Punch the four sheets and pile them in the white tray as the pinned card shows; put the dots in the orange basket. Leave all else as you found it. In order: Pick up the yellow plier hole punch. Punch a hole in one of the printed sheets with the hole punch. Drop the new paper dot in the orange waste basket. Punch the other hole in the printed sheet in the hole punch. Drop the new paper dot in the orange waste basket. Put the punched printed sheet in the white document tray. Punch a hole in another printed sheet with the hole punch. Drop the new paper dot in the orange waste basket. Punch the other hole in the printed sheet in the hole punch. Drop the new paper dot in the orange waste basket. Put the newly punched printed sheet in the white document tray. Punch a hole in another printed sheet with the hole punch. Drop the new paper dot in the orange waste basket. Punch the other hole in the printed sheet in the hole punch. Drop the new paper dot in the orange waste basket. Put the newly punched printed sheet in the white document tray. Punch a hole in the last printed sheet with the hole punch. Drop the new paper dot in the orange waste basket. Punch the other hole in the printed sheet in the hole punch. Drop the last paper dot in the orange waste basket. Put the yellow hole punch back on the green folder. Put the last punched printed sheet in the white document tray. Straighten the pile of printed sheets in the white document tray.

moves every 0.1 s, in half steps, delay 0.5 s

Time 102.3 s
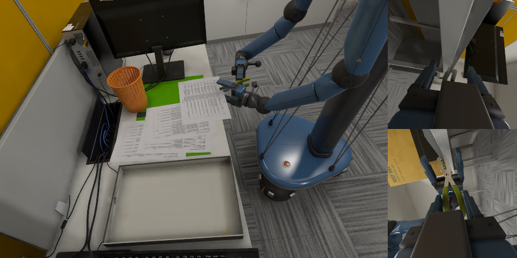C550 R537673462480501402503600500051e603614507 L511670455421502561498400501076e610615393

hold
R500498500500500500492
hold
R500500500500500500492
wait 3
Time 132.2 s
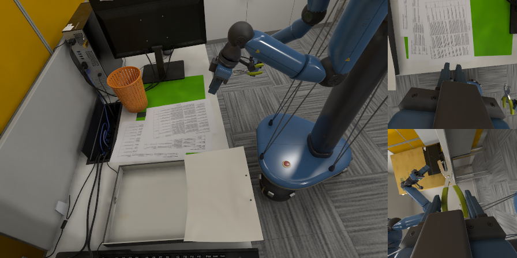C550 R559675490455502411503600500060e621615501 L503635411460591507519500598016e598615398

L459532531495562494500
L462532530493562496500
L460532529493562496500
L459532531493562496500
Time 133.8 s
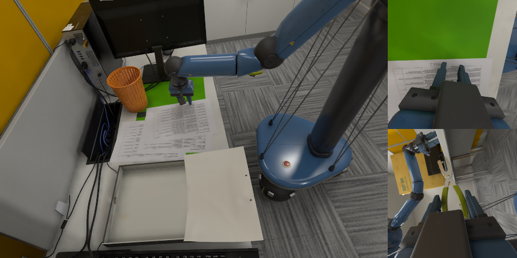C550 R559675490455502411504600500060e621615501 L473669432503597524599500490030e549597406

L500504506500480500500
L500504515500464500500
L500504519500456500500
L500504521500454500500
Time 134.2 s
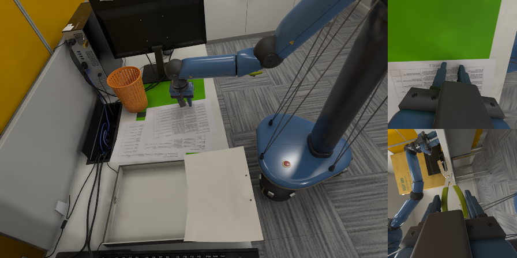C550 R559675490455502411503600500060e621615501 L473670432502597524599500490030e549597405

L499504518500454500500
L499504518500454500500
L499504518500454500500
L499504516501454498500
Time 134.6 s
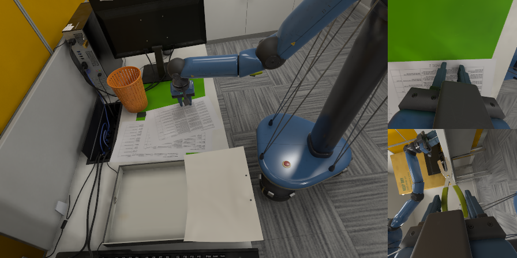C550 R559675490455502411503600500060e621615501 L473670434498597524600500508030e551599406

L499504516500456500500
L499504516500456500500
L501504517500454500500
L501504517500454500500
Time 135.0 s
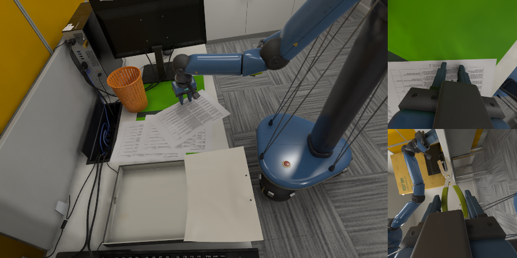C550 R559675490455502411503600500060e621615501 L472670438489597521589500545030e556601408

L502504515500454500500
L502504515502454501500
L502504515502454501500
L502504515500454500500
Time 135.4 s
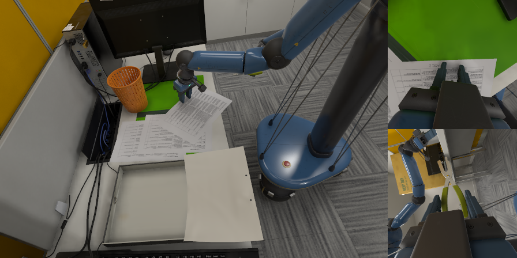C550 R559675490455502411503600500060e621615501 L471670441483597517572500569030e557602410

L502504515500454500500
L502504513500458500500
L502504507500474500500
L501504502500490500500
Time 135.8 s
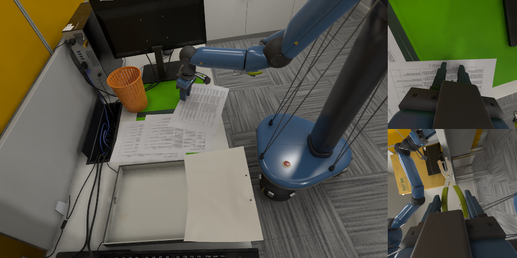C550 R559675490455502411503600500060e621615501 L471670445478597511545500589030e559603412

hold
hold
R491498455500496500500 L502498501
R484496409500490500500 L502486499
